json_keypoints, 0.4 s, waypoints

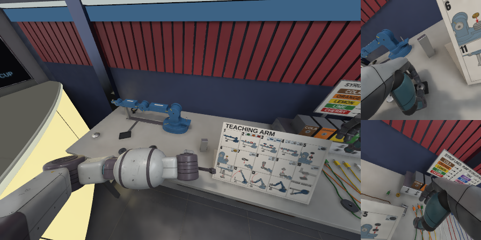R 538 -641 1112, -1 0 -100, 86 -50 -1, 54, tips 21 21 153, 30 95 154, 5 96 154. L 534 -23 860, 0 -1 -100, -100 -6 0, 8, tips 24 -37 133, 27 -76 135, 9 -55 85. Base. Head 3 39. Camera 186 5 1482, 78 4 -63, 5 -100 0
{"right": {"points": [539.2, -641.3, 1231.5, 506.5, -622.3, 1111.8, 570.5, -659.7, 1111.3], "thumb": [21.1, 20.9, 153.0], "index": [29.5, 95.3, 154.1], "middle": [5.4, 95.5, 153.8]}, "left": {"points": [534.6, -21.7, 980.5, 520.6, -23.4, 860.5, 548.0, -21.6, 860.4], "thumb": [23.8, -37.1, 132.8], "index": [26.9, -75.5, 135.1], "middle": [8.8, -54.5, 84.6]}, "base": [0.0, 0.0, 0.000], "head": [0.053, 0.681]}

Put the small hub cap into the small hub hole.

{"right": {"points": [539.3, -641.3, 1231.5, 506.4, -622.2, 1111.7, 570.7, -659.8, 1111.2], "thumb": [21.2, 20.5, 153.1], "middle": [5.4, 95.4, 153.7]}, "left": {"points": [538.1, -16.2, 1003.2, 530.8, -14.5, 883.0, 550.8, -13.9, 883.5], "thumb": [24.9, -44.1, 130.7], "index": [27.8, -67.5, 132.1], "middle": [8.8, -55.6, 78.9]}, "base": [-0.2, 0.0, 0.000]}
